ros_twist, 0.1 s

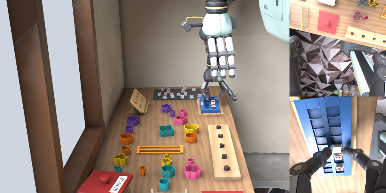R 259 -352 49, 2 1 -100, -98 19 -2, 20, tips 0 -20 145, 23 96 135, 0 18 146, -23 96 135. L 417 357 409, 0 0 -100, 0 -100 0, 126, tips 0 76 145, 23 -74 147, 0 -74 147, -23 -74 147. Base. Camera 688 1465 726, -6 -94 -33, -100 8 -5

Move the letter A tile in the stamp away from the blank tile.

right_twist: {linear: {x: 0.000, y: 0.000, z: 0.000}, angular: {x: 0.00, y: 0.00, z: 0.00}}
right_gripper: {position: 0.020}
right_thumb: {thumb_x: 0.000, thumb_y: 0.000, thumb_z: 0.000}
right_index: {index_x: 0.000, index_y: 0.022, index_z: -0.027}
right_middle: {middle_x: 0.000, middle_y: 0.000, middle_z: 0.000}
right_ring: {ring_x: 0.000, ring_y: 0.000, ring_z: 0.000}
left_twist: {linear: {x: 0.000, y: 0.000, z: 0.000}, angular: {x: 0.00, y: 0.00, z: 0.00}}
left_gripper: {position: 0.126}
left_thumb: {thumb_x: 0.000, thumb_y: 0.000, thumb_z: 0.000}
left_index: {index_x: 0.000, index_y: 0.000, index_z: 0.000}
left_middle: {middle_x: 0.000, middle_y: 0.000, middle_z: 0.000}
left_ring: {ring_x: 0.000, ring_y: 0.000, ring_z: 0.000}
cmd_vel: {linear: {x: 0.000, y: 0.000}, angular: {z: 0.00}}
